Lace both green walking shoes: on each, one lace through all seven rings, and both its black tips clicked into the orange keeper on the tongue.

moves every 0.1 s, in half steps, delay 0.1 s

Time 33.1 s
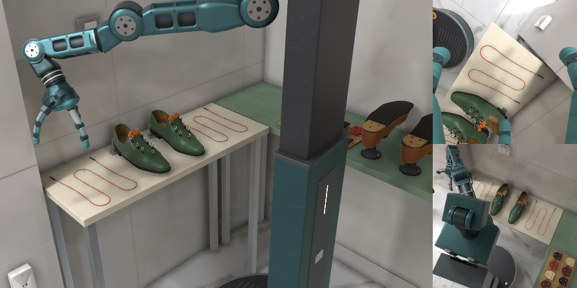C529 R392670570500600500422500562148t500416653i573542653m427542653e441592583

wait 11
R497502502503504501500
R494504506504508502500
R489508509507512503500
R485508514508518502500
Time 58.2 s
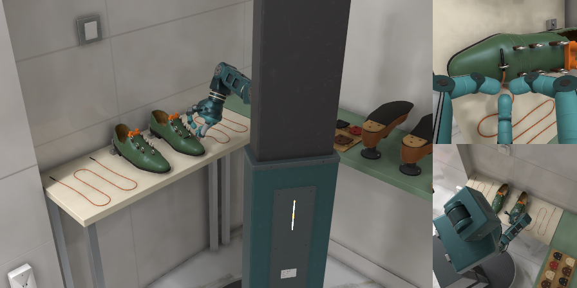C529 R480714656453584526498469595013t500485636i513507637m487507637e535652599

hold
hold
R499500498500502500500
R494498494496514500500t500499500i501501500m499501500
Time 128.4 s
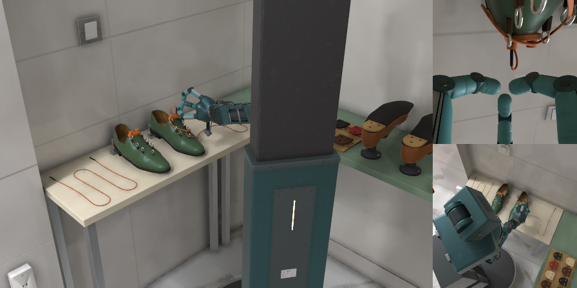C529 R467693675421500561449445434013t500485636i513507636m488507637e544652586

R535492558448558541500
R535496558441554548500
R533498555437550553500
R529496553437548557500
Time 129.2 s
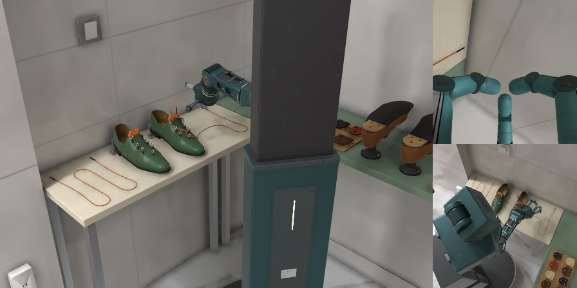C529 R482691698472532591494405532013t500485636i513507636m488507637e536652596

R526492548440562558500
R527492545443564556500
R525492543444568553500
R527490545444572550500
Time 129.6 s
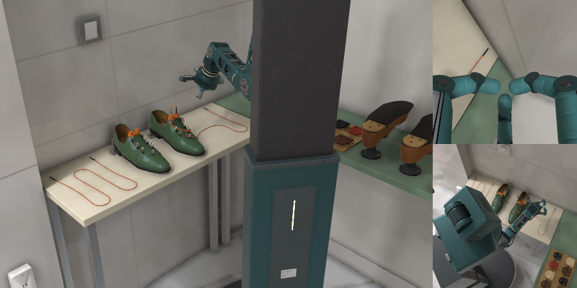C529 R488690707492561579549434556013t500485636i513507636m488507637e530650610

R527490545446576545500
R525490543445580540500
R525490543446584538500
R525490543448584534500
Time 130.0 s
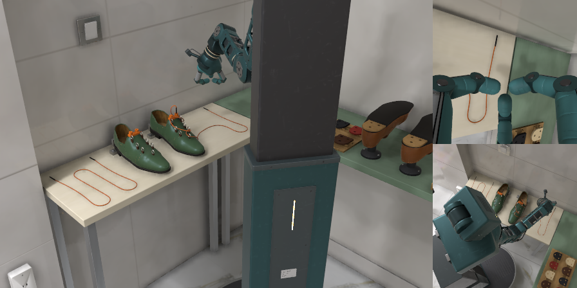C529 R494689715505586550590475535013t500485636i513507636m488507637e527643628

R527492542446586530500
R525494539445582526500
R521498532455566519500
R515502519468546513500
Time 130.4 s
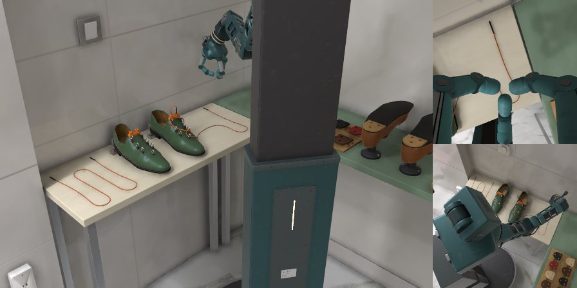C529 R499687722504599511598498482013t500485636i513507636m488507637e527631646

R507504507484524508500
hold
hold
R499500498502500499500
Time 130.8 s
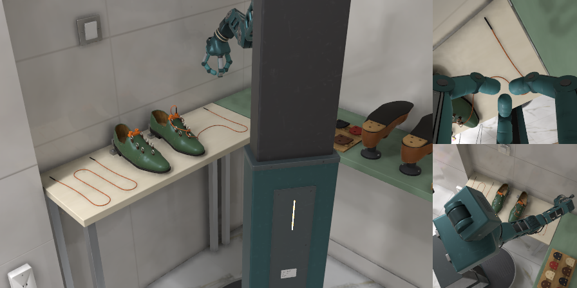C529 R500688724500600500594500467013t500485636i513507636m488507637e528624654

R500500500
hold
hold
hold
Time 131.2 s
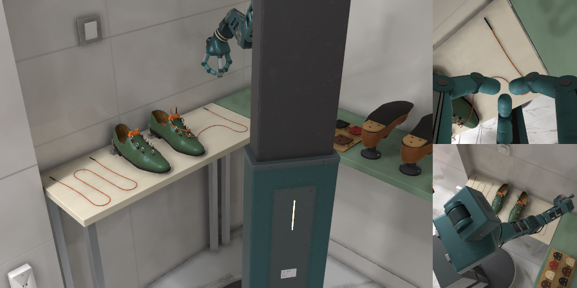C529 R500688724500600500594500467013t500485636i513507636m488507637e528624653

R500502500
R500512500e500510500
R500526500e500526500
R502540499e500540500
R500548500e500542500
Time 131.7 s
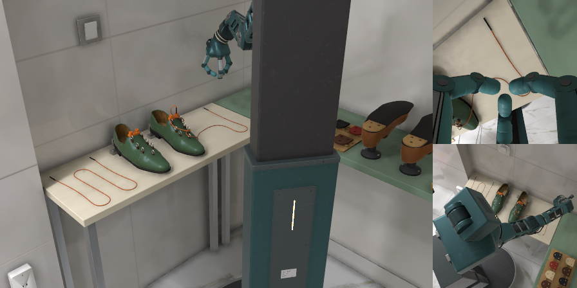C529 R500691724500600500594500467013t500485636i513507636m488507637e528626653

R500552500e499540503
R500546500e499540503
R500542500e500542500
R500542500e500542500
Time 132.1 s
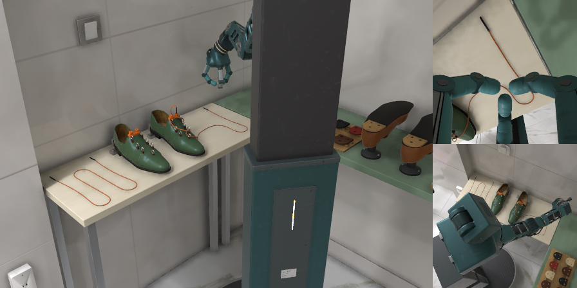C529 R500701724500600500594500467013t500485636i513507636m488507637e528635653

R500540500e500542500
R500540500e498542501
R500538500e500542500
R500540500e500542500
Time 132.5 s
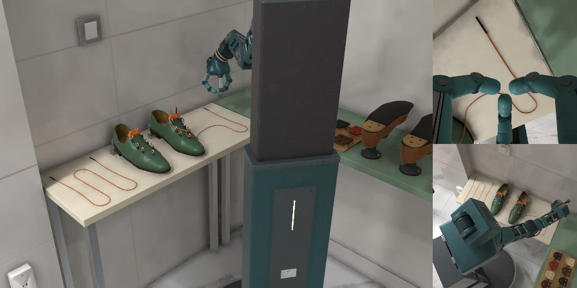C529 R500709724500600500594500467013t500485636i513507636m488507637e528643653

R500540500e500542500
R500542500e498542501
R500542500e498542501
R500542500e498542501
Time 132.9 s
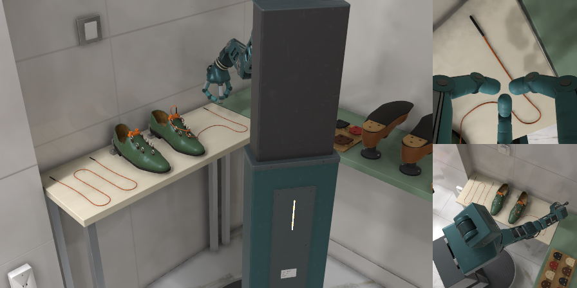C529 R500718724500600500594500467013t500485636i513507636m488507637e528652653

R500540500e500542500
R500536500e500542500
R500524500e500540500
R500510500
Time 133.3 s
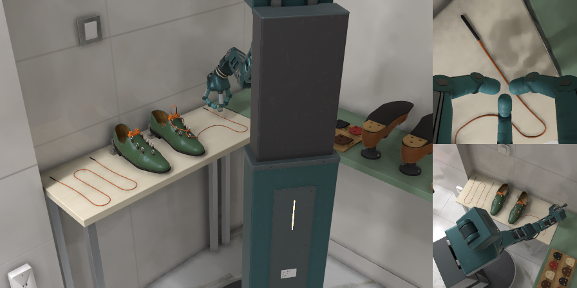C529 R500726724500600500594500467013t500485636i513507636m488507637e528661653

hold
hold
hold
hold
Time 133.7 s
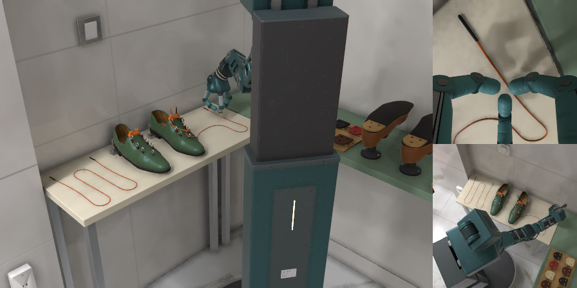C529 R500727724500600500594500467013t500485636i513507636m488507637e528663653

R493510500499498498500
R487518499
R488524500
R494526502501500502500
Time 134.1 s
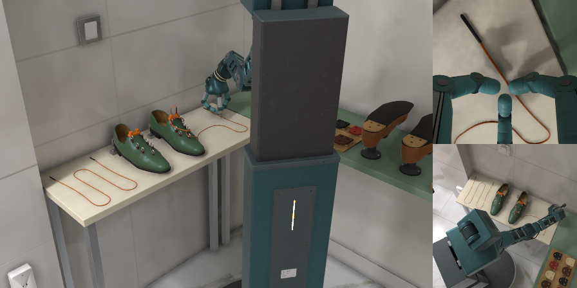C529 R499729724501600500595499468013t500485636i513507636m488507637e527662654

R498524501
R502518499
hold
R502506499
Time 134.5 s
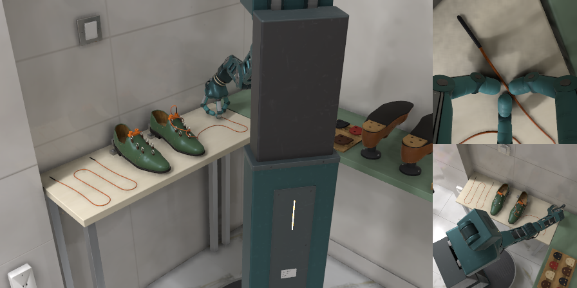C529 R498733724500600500595500468013t500485636i513507636m488507636e527661655

hold
Rt500505500i496498500m504498500
hold
Rt500504501
Rt500504501i496498501m504498501
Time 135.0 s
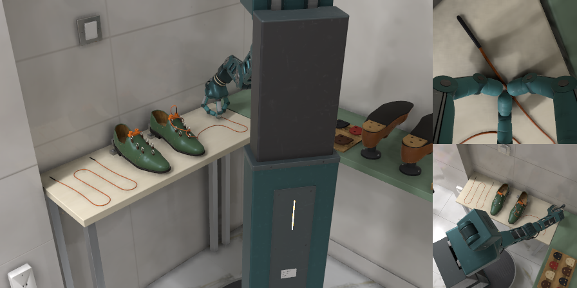C529 R498733724500600500595500468006t500489636i510506636m491505636e527661655

Rt500504501
Rt500504501i496498501m504498501
Rt500505500i495497500m505497500
Rt500506499m501499499
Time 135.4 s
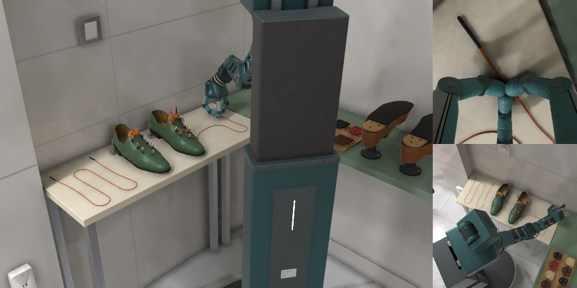C529 R498733724500600501595500468000t500492637i508504637m493504637e527661655

Rt500504497i495497496m505497496
Rt500507495i491495493m509495493
Rt500509493i488493491m512493491
hold
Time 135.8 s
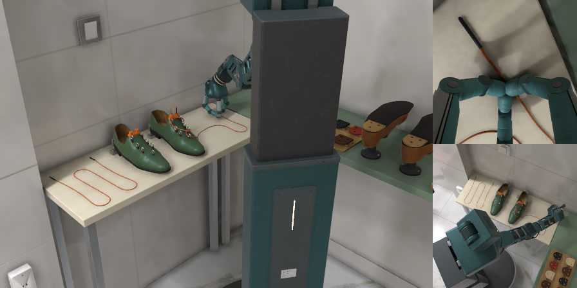C529 R498733724500600501595500468000t500493638i507504638m493504638e527661655

R502502499
R502492499
R507486486
R517488463
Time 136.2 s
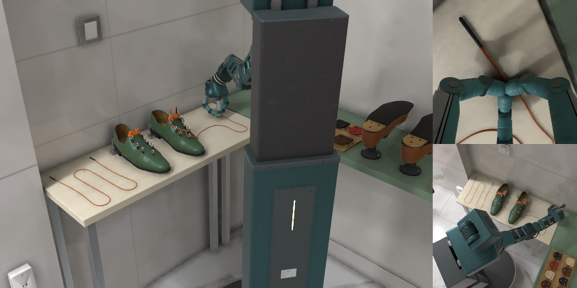C529 R498732724500600500595500468000t500493638i507504638m493504638e527661655

R528496437
R534498423
R533500429
R525502443
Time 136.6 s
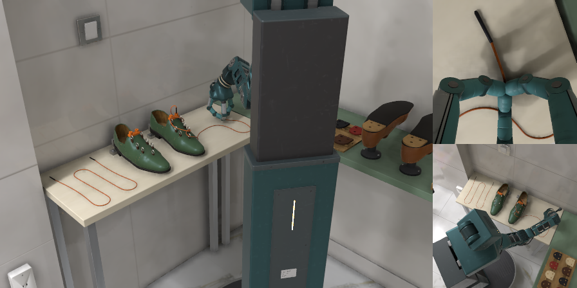C529 R504730711500600501595500468000t500493638i507504638m493504638e531674642

R516502466t500507493i490494491m510494491
Rt500501496i496498495m504498495
R502500499t500494498i503502497m497502497
R500500500t500492500i505503499m494503499
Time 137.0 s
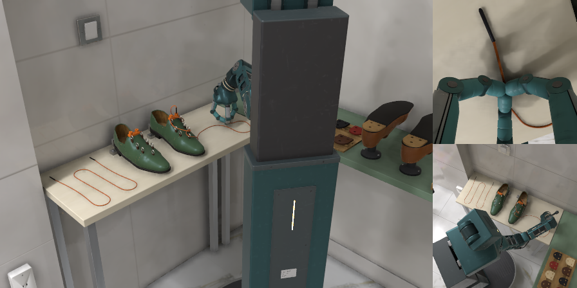C529 R507731705500600500595500468000t500492637i508504637m493504637e533679634

Rt500493500i506503500m493504500
Rt500497500i504502501m496502501
Ri501501500
hold
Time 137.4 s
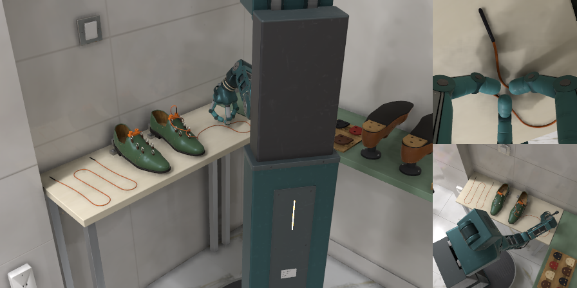C529 R507731705500600500595500468014t500485637i513508637m487507636e533679634

hold
hold
R498482504498498501500
R496468512498492501500
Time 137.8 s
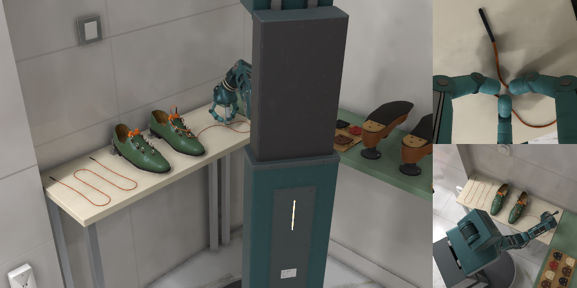C529 R507731705500600500595500468014t500485637i513507637m487508637e533679634

R488474536497472499500
R478494557497454499500
R474502560500450500500
R480506546501462502500
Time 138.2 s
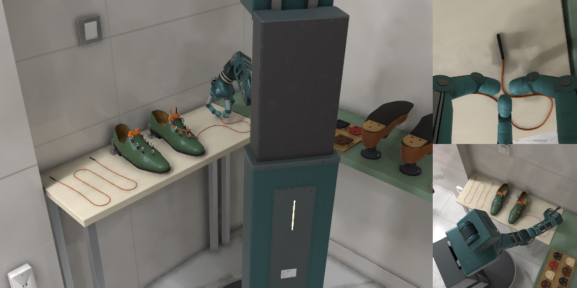C529 R504727713501600498599499490014t500485637i513507637m487508637e531672645

R488504529503478501500
hold
hold
R501502497500500500500
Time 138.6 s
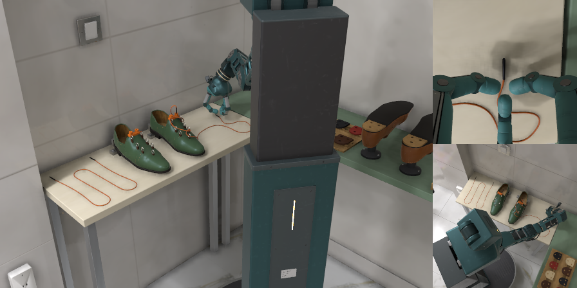C529 R501727719500600500600500504014t500485637i513507637m487508637e529662655

R500502500
hold
hold
R502506499500498500500
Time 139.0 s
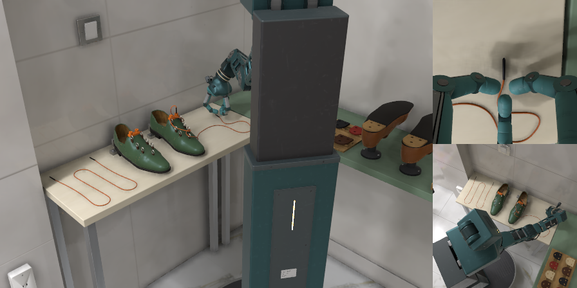C529 R501727719501600500600499504014t500485637i513507637m487508637e529662655

R501514497
R502520499
R500524500501502502500
R498522501
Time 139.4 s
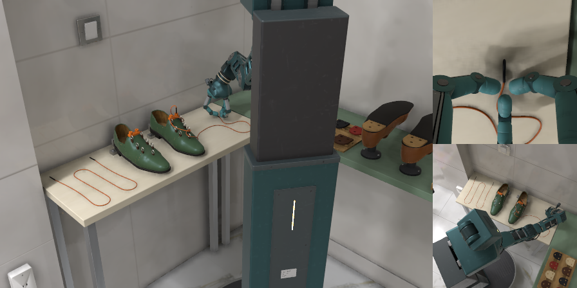C529 R502730718501600500600500505014t500485637i513507637m487508637e529662655

R499518498500502500500
R498510501
hold
hold
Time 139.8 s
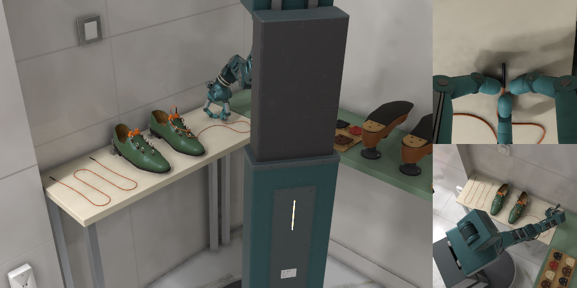C529 R501733718500600500600500503013t500485636i513507636m488507635e529661655

Rt500501500
Rt500505500i496498500m503498501
hold
Rt500505500i496498500
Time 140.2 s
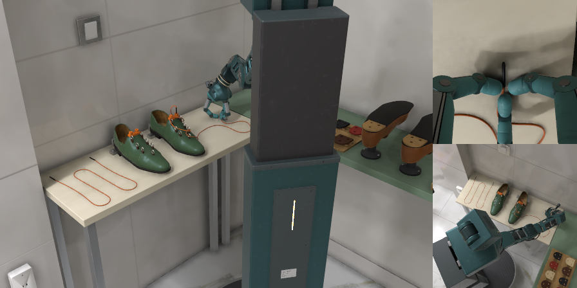C529 R501733718500600500600500503008t500488636i511506636m489506635e529661656

Rt500504500i496498500m503498502
Rt500504500i496498500
Rt500505500i496498500m503498501
Rt500505500i495497500m498501501
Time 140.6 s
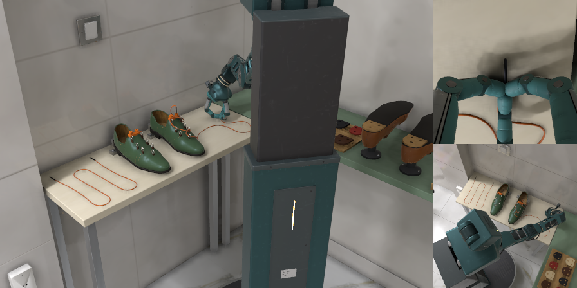C529 R501733718500600500600500503000t500493637i508504637m493504635e529661656

Rt500501499
Rt500503497i497498497m502499499
Rt500506496i494496495m506496497
Rt500508494i490495492m509495494
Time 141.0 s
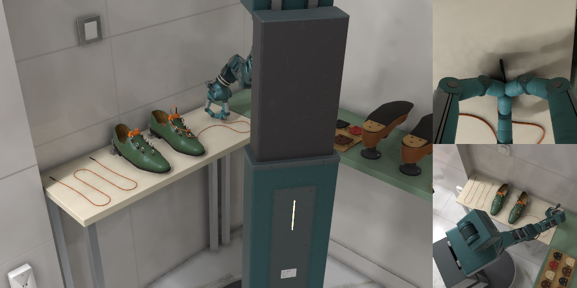C529 R501733719500600500600500503000t500493637i507504637m492505636e529661656

Rt500509494i490494492m509495494
R502500499
R502488499
R500476500
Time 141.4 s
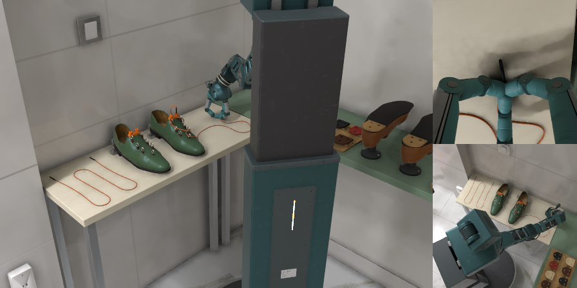C529 R501733718500600500600500503000t500493637i507504637m494504636e529661655

R500466500t500506496i493496495m505497496
R499472498t500505497i495497496m503498497
hold
R500496500
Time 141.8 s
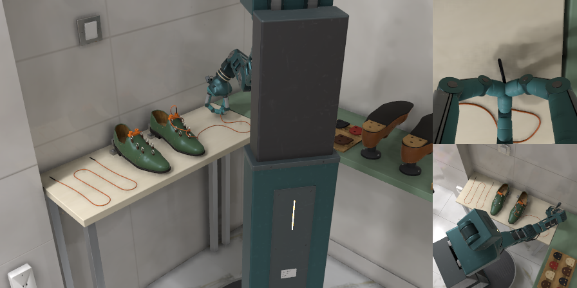C529 R501727718500600500600500503000t500493638i507504637m493504636e529663654

hold
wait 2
Ri494496495
R500492500e500492500
R500480500t500506496m505497496e500480500
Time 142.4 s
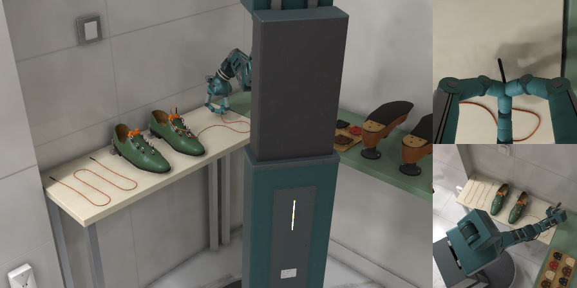C529 R501727718500600500600500503000t500493638i507504637m493504636e529663654

R500464500e500464500
R499454498i493496495e500456500
R499444498e500454500
R501446497e500456500
